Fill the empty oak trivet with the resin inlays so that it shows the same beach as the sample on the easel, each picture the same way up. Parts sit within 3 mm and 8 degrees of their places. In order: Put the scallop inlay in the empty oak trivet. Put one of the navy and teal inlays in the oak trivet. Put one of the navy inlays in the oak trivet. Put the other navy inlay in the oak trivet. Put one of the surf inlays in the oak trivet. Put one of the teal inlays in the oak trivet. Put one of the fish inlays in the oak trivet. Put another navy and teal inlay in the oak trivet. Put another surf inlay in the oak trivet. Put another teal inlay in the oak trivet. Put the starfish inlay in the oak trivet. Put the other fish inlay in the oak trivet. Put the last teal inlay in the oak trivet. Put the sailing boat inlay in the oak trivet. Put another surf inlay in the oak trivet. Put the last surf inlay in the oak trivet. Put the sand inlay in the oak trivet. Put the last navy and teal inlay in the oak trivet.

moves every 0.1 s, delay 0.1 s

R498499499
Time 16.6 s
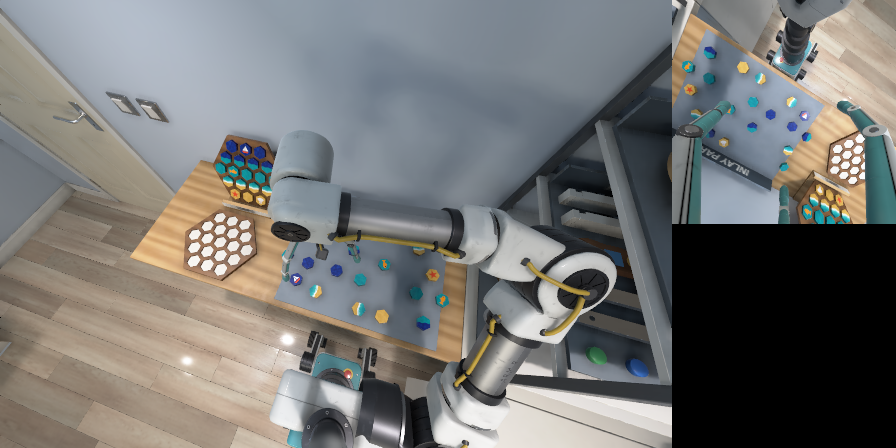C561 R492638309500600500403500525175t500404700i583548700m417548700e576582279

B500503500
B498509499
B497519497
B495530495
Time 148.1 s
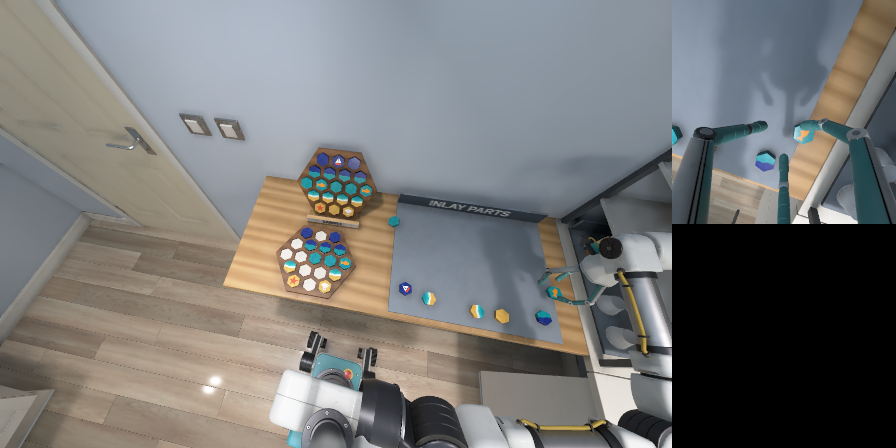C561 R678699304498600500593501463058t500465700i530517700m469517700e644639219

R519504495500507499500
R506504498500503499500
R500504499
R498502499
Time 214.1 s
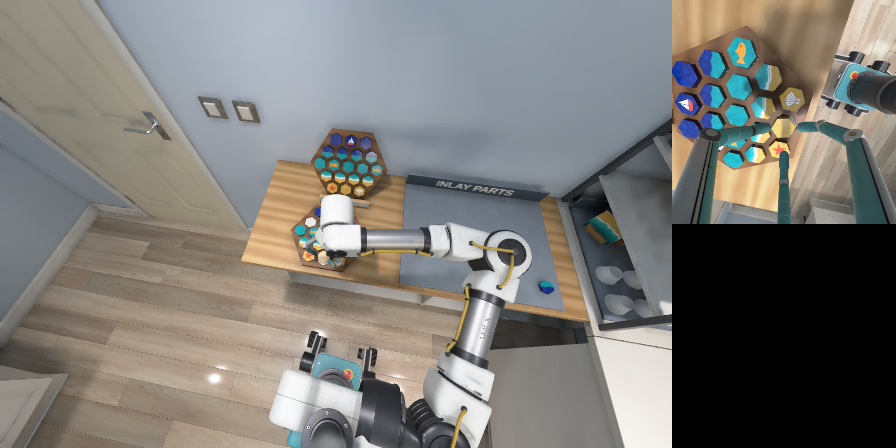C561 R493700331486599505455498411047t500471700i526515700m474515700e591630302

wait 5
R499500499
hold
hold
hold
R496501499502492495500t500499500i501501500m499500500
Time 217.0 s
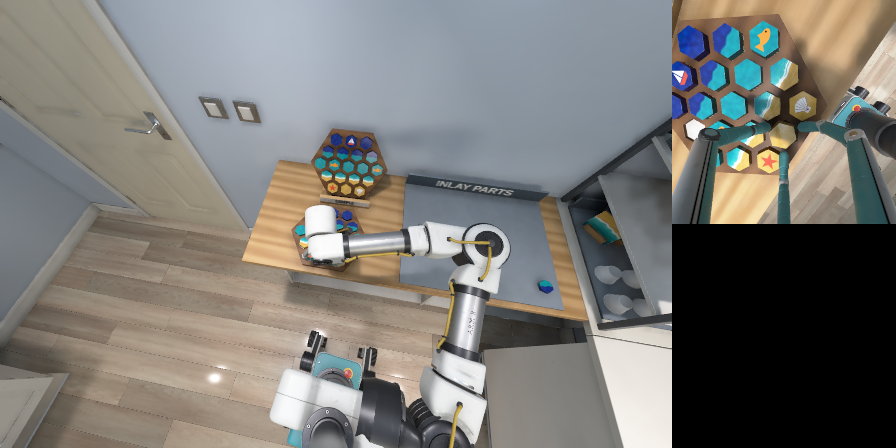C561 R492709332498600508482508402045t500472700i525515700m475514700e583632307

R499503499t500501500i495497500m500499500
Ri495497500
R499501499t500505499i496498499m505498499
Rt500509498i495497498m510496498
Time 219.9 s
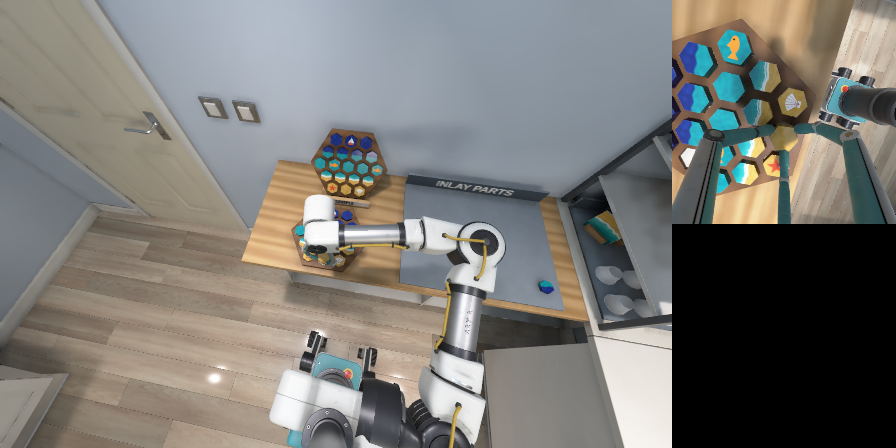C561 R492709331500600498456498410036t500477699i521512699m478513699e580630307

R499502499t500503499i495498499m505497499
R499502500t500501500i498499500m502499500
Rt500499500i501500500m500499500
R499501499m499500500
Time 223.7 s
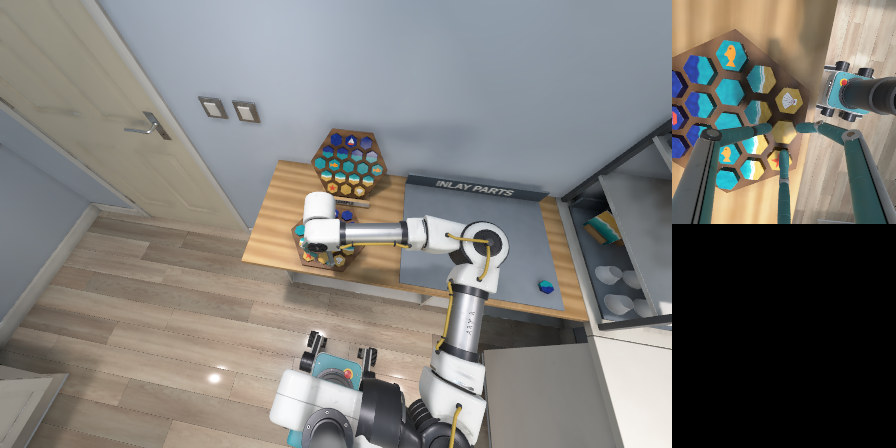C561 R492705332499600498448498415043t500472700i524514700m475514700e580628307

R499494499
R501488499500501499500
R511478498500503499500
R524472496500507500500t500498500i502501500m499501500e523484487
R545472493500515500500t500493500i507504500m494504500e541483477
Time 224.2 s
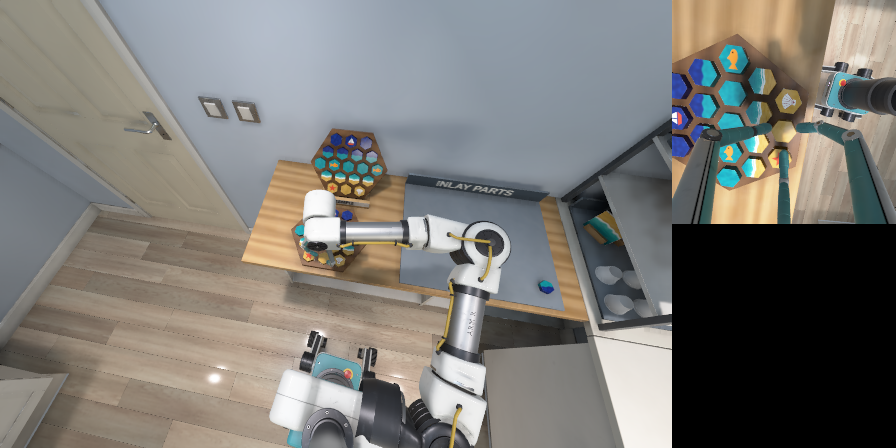C561 R493702331500600498447499415043t500472700i524514700m475514700e581627306

R562476491500523500500e555485468
R574482489499529499500e562491462
R578487488499532499500e562494457
R579492488499532499500e561499453
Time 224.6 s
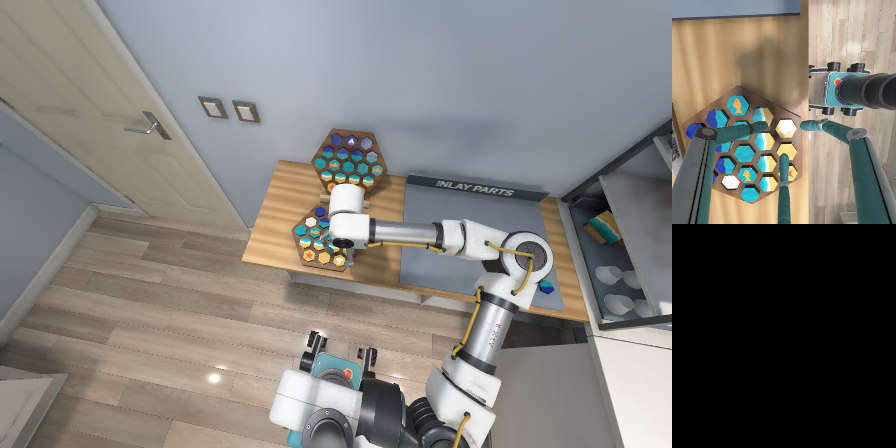C561 R512694329499600499430498429057t500465700i531518700m470518700e598621296

R578495489499532499500e559502449
R578496489499532499500e555506447
R578497488499532498500e551509445
R579499488500532498500e546512444
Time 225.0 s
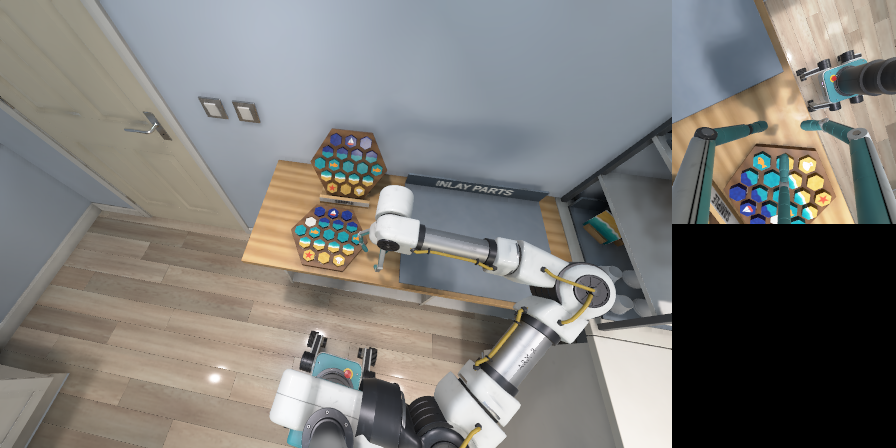C561 R538692326498600498408498460058t500465700i531518700m469518700e617622280

R579499488500532498500e542513442
R579500488500532499500e537515442
R578500488499532499500e532515443
R578502488499532499500
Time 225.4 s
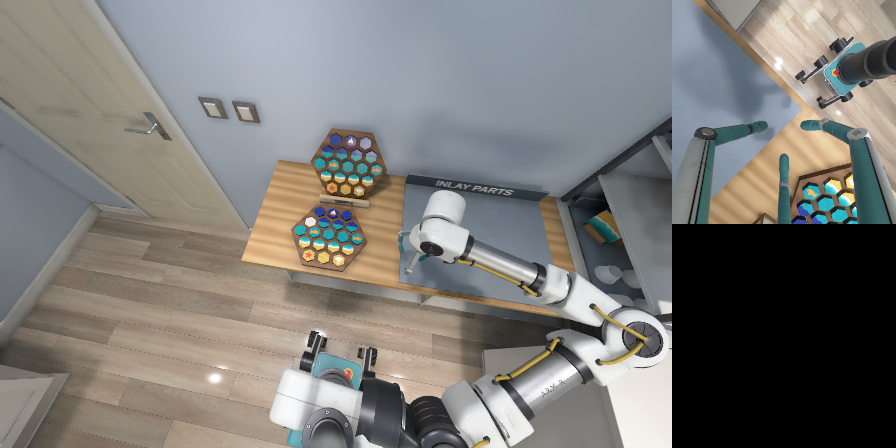C561 R565692323499600499400499497058t500465700i531518700m469518700e632625261

R578502488499532498500
R579503488500532498500
R579503488500532498500
R579503488500532499500e512517456
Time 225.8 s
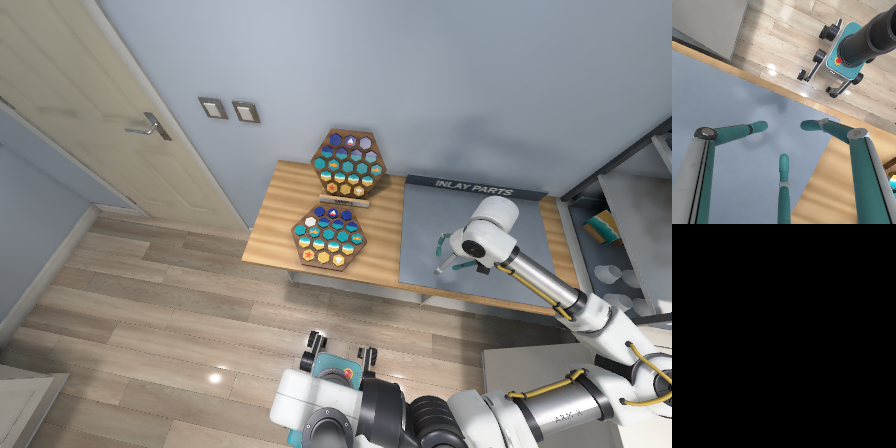C561 R592693320499600498406499534058t500465700i531518700m469518700e640632243

R578503488500532499500
R579503488500532498500
R579504488500532498500
R579505488500532498500
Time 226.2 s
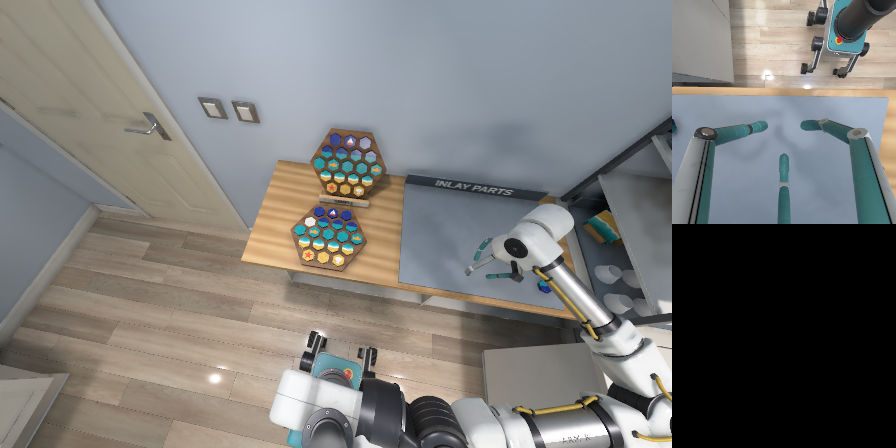C561 R619694316498600499425499566058t500465700i531518700m469518700e644637229

R579505488500532499500
R578505488500532499500e501507487
R578505488500532499500e501505492
R577505488500532498500e500502497
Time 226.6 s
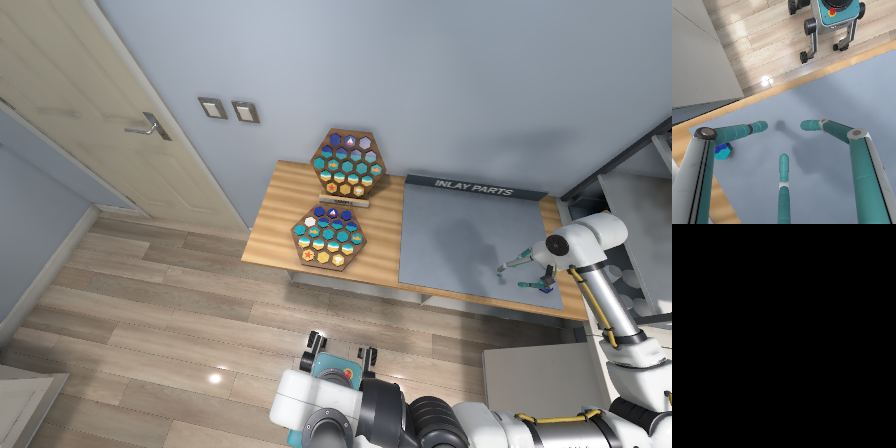C561 R646697313498600499455500589058t500465700i531518700m469518700e645642223

R574505489500531498500e500501503
R563504490500527498500
R548503493500521498500
R528504495500512498500
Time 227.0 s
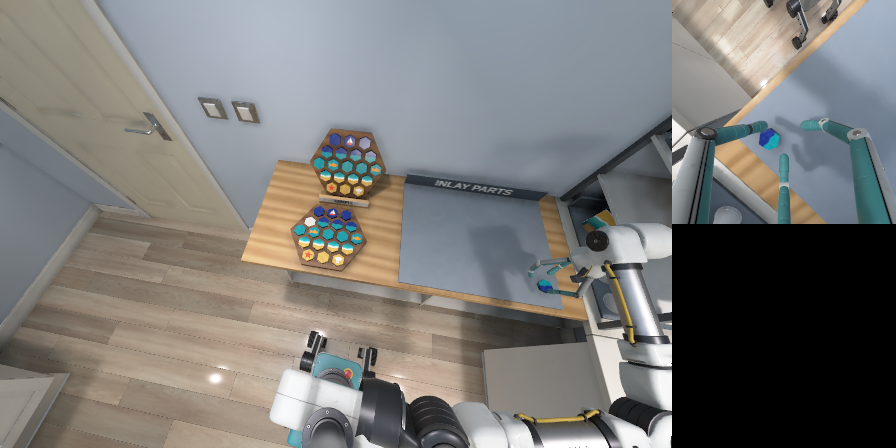C561 R671699310498600499490500599058t500465700i531518700m469518700e645642223

R512505498501506499500
R502505499
R499503499
R498501499
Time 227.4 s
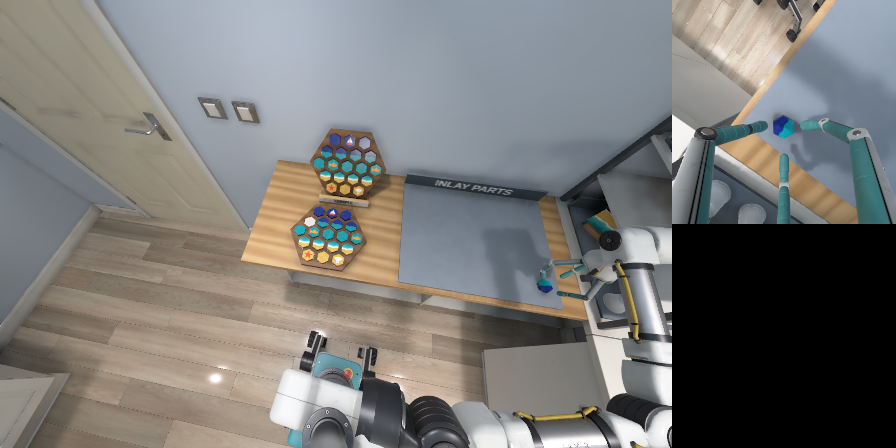C561 R679701309499600500501500600058t500465700i531518700m469518700e645643224

hold
hold
hold
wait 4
R498509499500499499500
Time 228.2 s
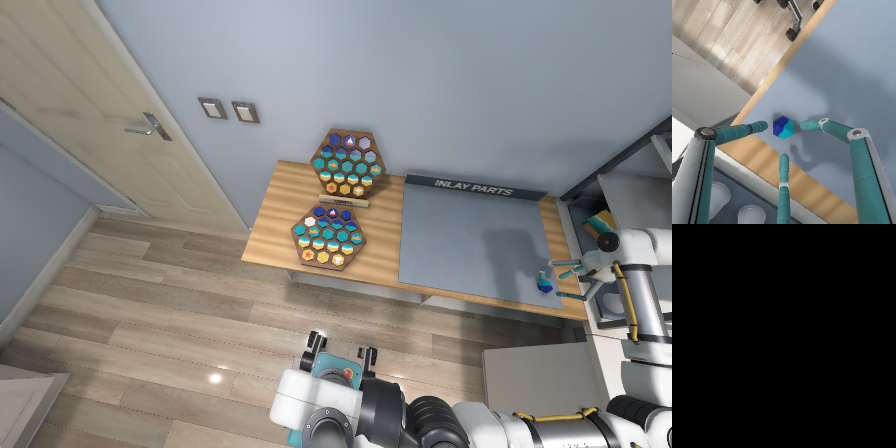C561 R679702309499600500501500600058t500465700i531518700m469518700e645643223

R498519499499498499500
R498524499
R498521499500499499500t500504500i497499500m503498500
R498514499t500506500i495497500m505497500
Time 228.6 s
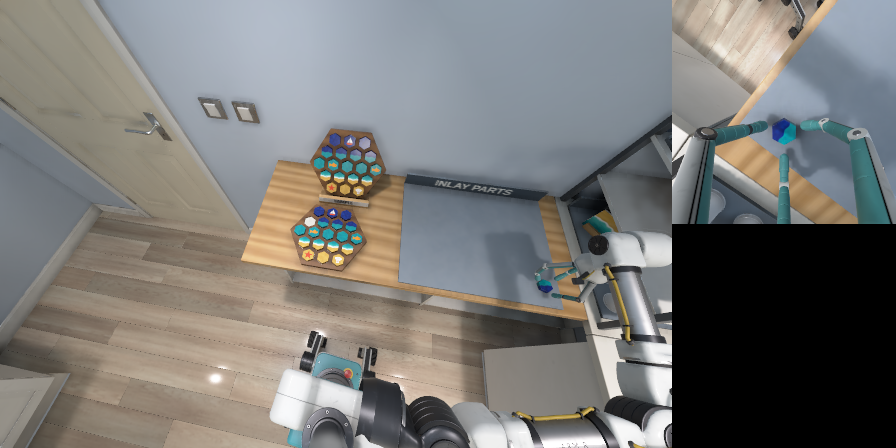C561 R679709309500600499499501600056t500466700i530518700m470518700e645645223

R498509499t500506500
R498504499t500506500i495497500m505497500
R498501500t500506500i495497500m505497500
Rt500501500i495497500m505497500
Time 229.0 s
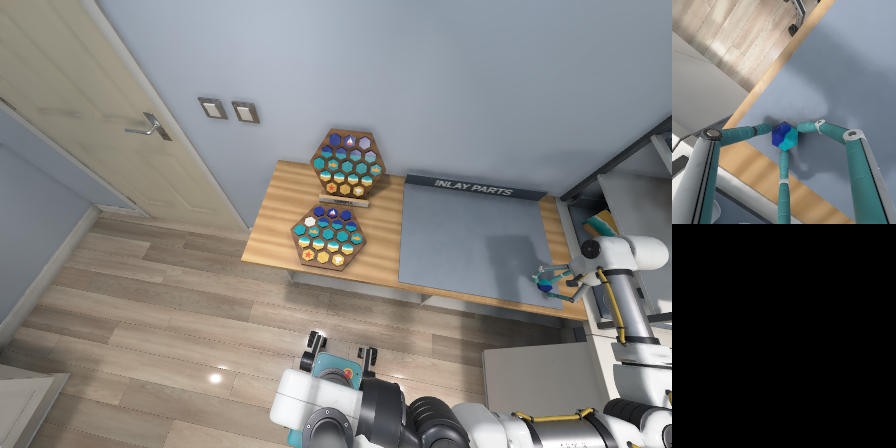C561 R679712309500600500499500600044t500473700i525515700m475515700e645646222

Rt500504499i496498499m505497499
hold
Rm504498498
R499496499
R499491499
R493482501500498500500
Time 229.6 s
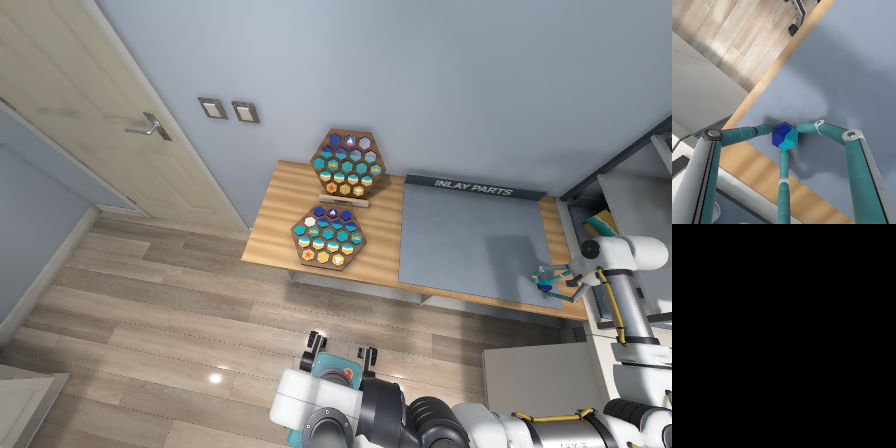C561 R679711309500600500499500600043t500474700i525514700m475514700e645645222

R482473504500496500500
R464470510500489500500
R446471516500481500500
R433476520499473500500
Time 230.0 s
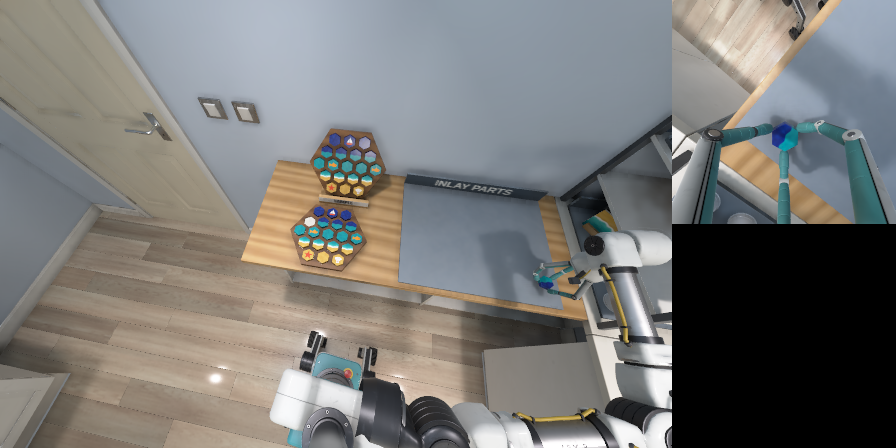C561 R674705310500600500495500600043t500474700i525514700m475514699e645644223

R426481522499469500500
R423486522499468500500
R423489522500468501500
R423491522500468501500
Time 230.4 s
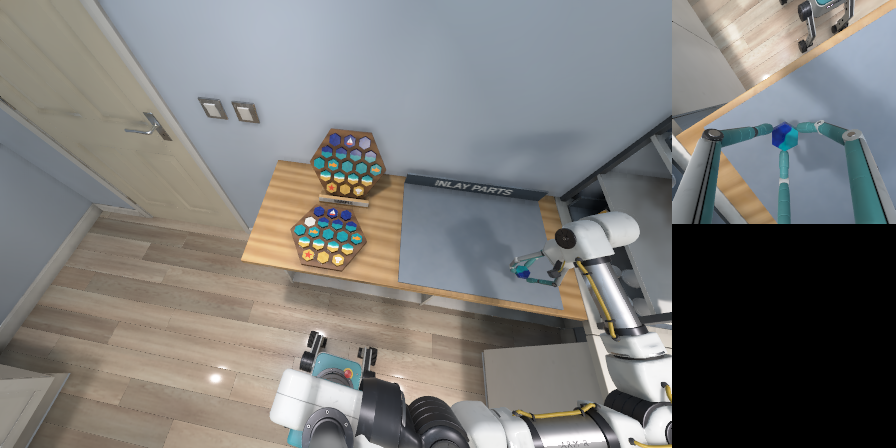C561 R651698317501600499462501593043t500474700i525514700m475514699e644642227

R422492522500468501500
R422493523500468501500
R422494523500468501500
R423495523500468501500
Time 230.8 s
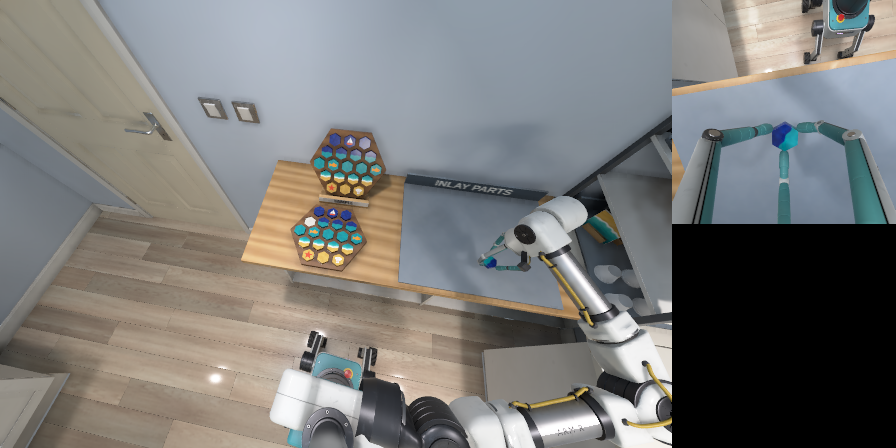C561 R625696325501600500431501572043t500474700i525515700m475514699e643640236

R422497522500468501500
R422497522500468501500
R422497522500468501500
R422498523500468501500
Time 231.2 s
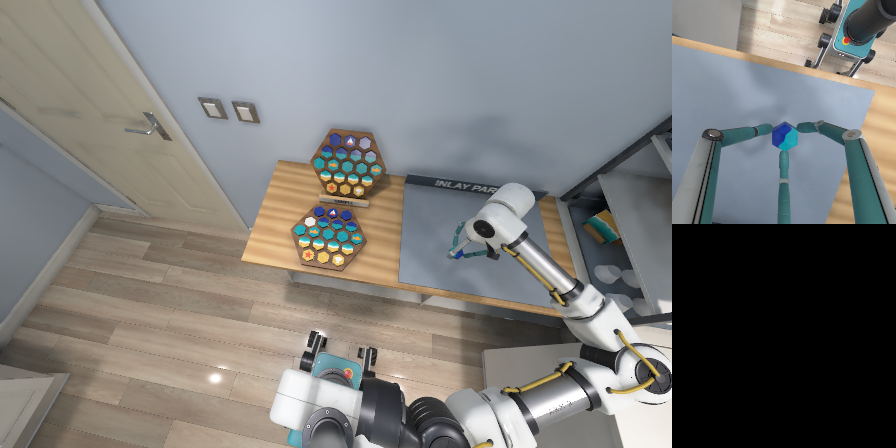C561 R596695333501600500407501537043t500474700i525515700m475514699e637637256

R423498523500468500500
R423498523500468500500
R423499522500468501500
R422500522500468501500
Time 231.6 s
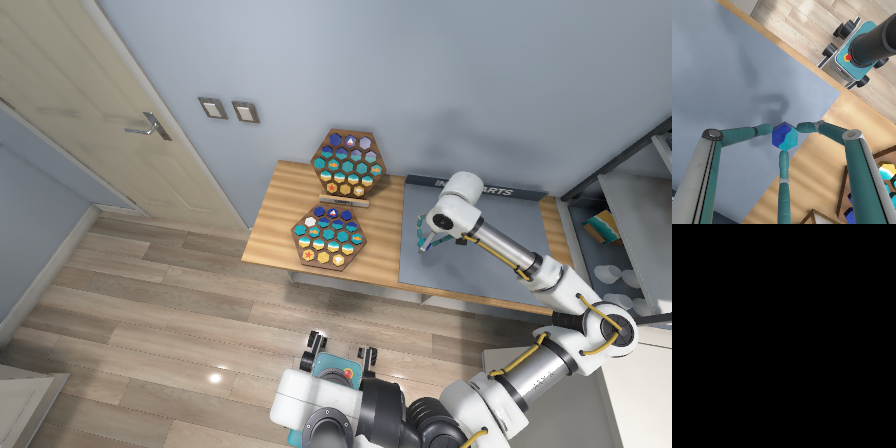C561 R571694341501600499400501500043t500474700i525515700m475514699e626635274

R422500523501468501500
R422500523501468501500
R423500523501469501500e448461537
R423500522500469500500e444460534
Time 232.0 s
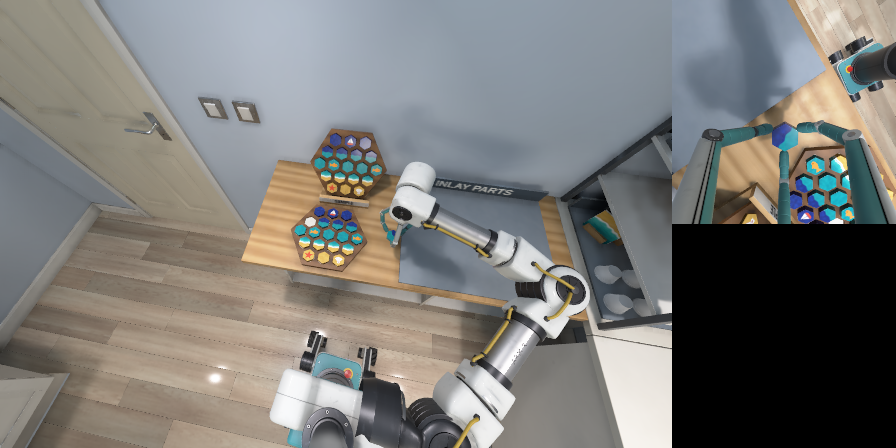C561 R545695349500600500407500463043t500474700i525514700m475514699e610634291

R424500522501469500500e440469533
R423501522501468501500
R423503523500468501500
R423502523500468501500e434510532
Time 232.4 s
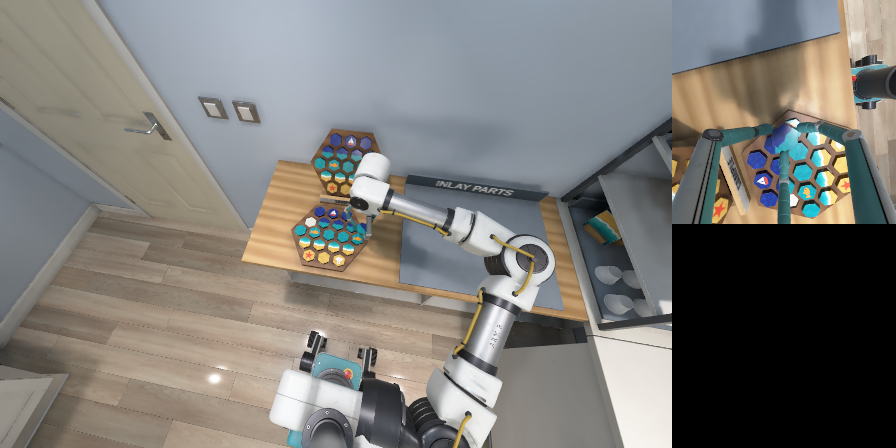C561 R520695355500600499427500432043t500474700i525515700m475514699e589626302

R422502522501468501500e431508527
R423503522501468501500
R424504522501468501500
R432504520501471500500
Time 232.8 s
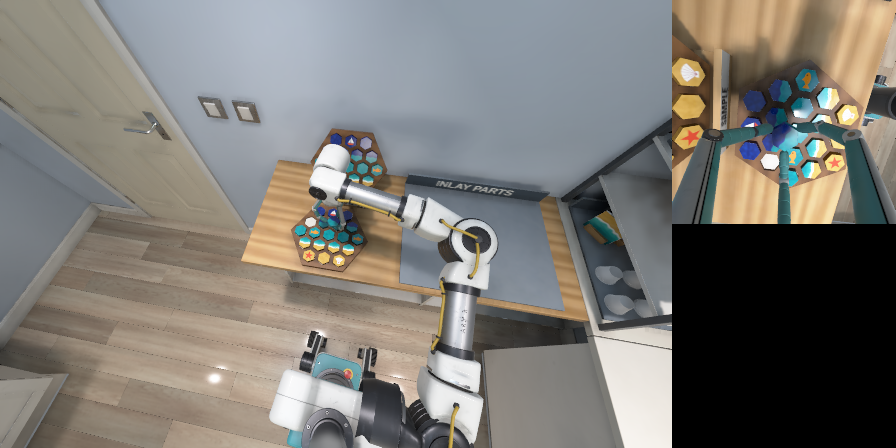C561 R497696363500600499453499412043t500474700i525515700m475514699e571628309

R444503515501476500500
R462503510501483500500e459507502
R480503505e479503500
R493504501
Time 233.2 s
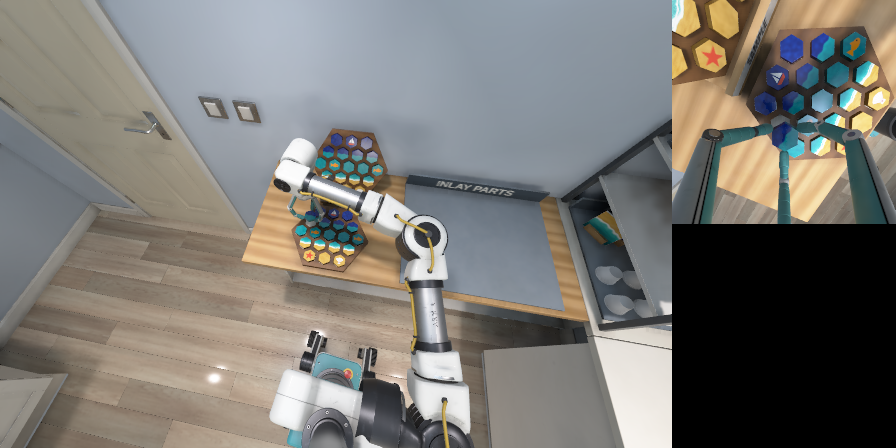C561 R478698368500600499481499402043t500474700i525515700m475514699e550632312

R499504499
R500503499501500501500
R500502499
hold
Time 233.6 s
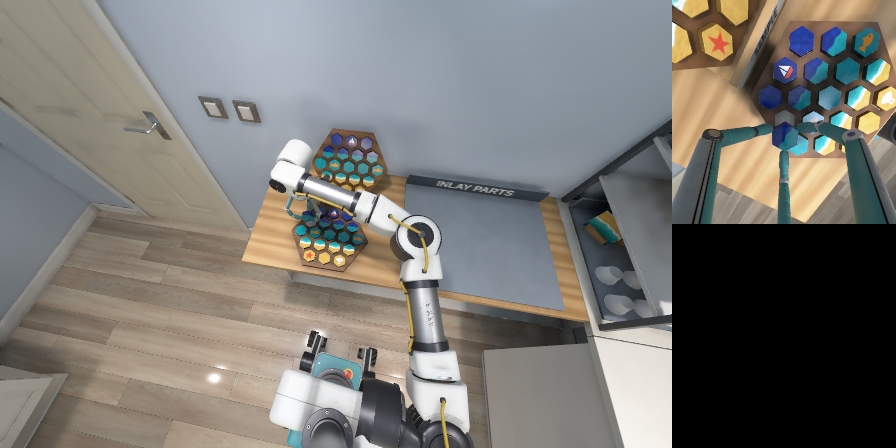C561 R476699369500600499484499401043t500474700i525515700m475514699e549632312

R500501499
hold
hold
hold
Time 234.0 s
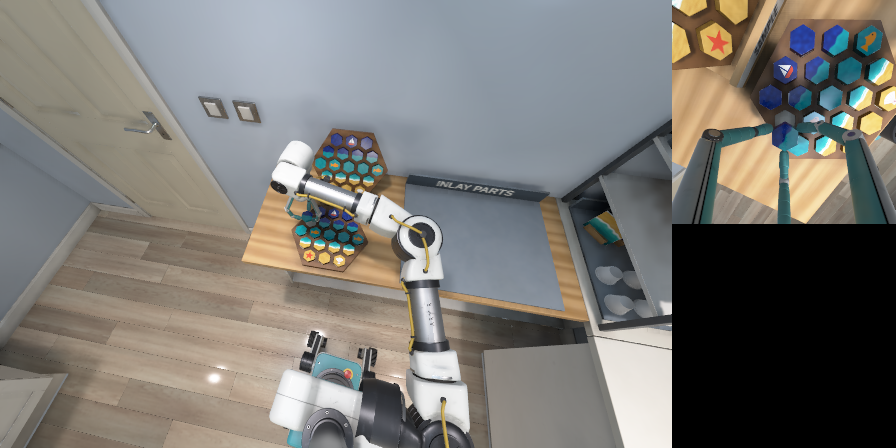C561 R476700369499600500484500401043t500474700i525515700m475514699e549633312

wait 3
R500500499
hold
hold
R504511500500500499500
R507522501500500498500
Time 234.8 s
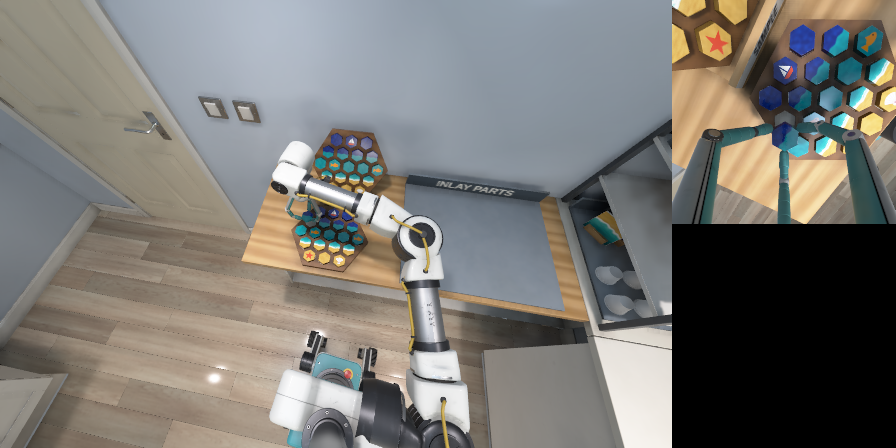C561 R476700369499600500484500401043t500474700i525515700m475514699e549633312

R507526501
R504519501
R501512500501500499500
R500509499t500502499m503499500
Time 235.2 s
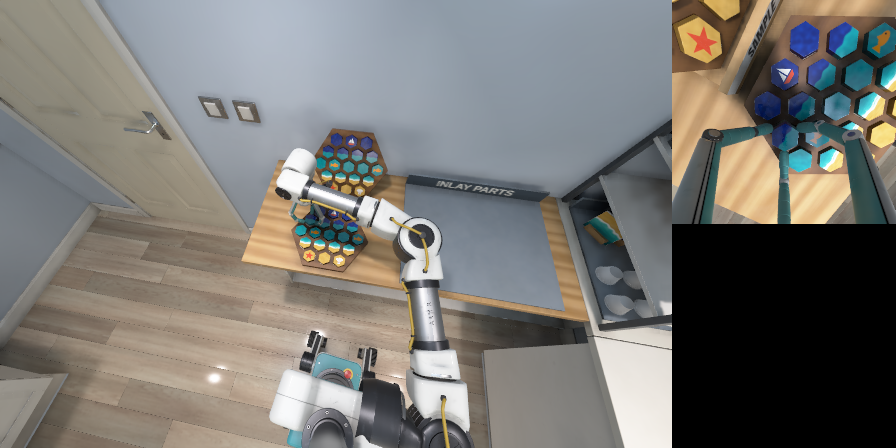C561 R478708369501600499484500401043t500474700i525515700m475514699e551637313

R499506499t500501500i499499500m501500500
R499504499500500500500t500499500i501500500m499500500
Rt500498500i501501500m499500500
Rt500498500i502502500m499501500
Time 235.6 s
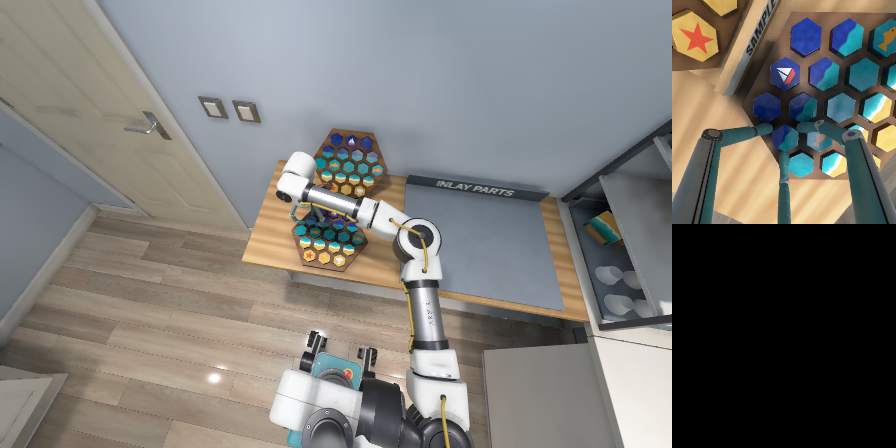C561 R479710370502600500484500401045t500473700i525515700m474515700e551638313

Rt500497500i503502500m498501500
Rt500497500i503502500m497502500
Rm496502500
Ri502501500
